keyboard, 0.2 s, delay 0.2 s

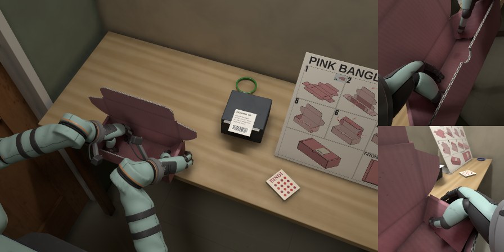R -76 928 526, 1 69 73, 99 9 -10, 32, tips 14 15 104, 18 64 105, 3 55 104. L -239 949 569, 1 100 1, -71 1 -70, 29, tips 13 -22 103, 18 -64 105, 4 -63 105. Base. Camera 1743, -4 83 55, 100 5 0

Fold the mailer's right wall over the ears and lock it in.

R> x32 thumb 0 4 -2 index -1 -6 -1 middle 0 -10 -2 L> z5
